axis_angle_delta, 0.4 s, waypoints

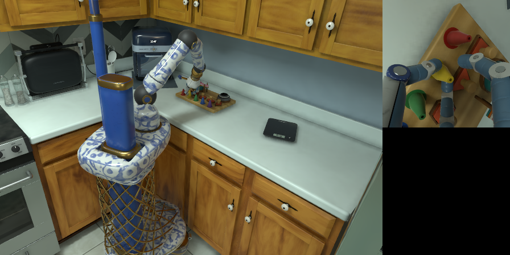R 561 -24 67, 36 39 -85, 93 -26 27, 26, tips 0 -15 146, 23 13 147, -18 12 149. Base. Camera -1049 -700 795, 81 32 -50, 40 -92 4

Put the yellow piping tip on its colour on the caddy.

position: 0.1 0.0 -1.2; gripper: 1.2; thumb: 0.0 0.3 0.0; index: 0.0 0.0 0.0; middle: 0.2 -0.4 -0.1
base: 0.0 0.0 0.0
